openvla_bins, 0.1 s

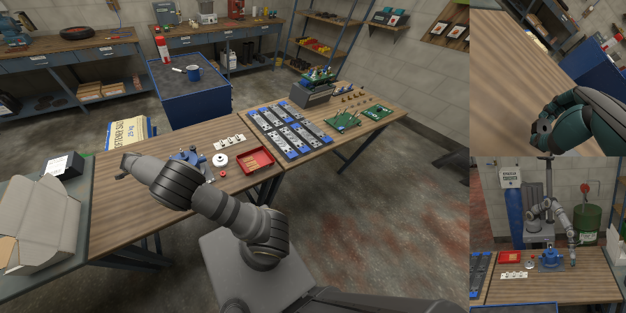R -390 65 734, 0 63 78, -33 -73 60, 22, tips 13 20 105, 19 54 105, 5 56 106. Base. Camera 659, 0 -63 -78

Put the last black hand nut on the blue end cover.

138 117 117 128 122 121 24 128 128 128 128 128 128 128 128 128 128 128 128
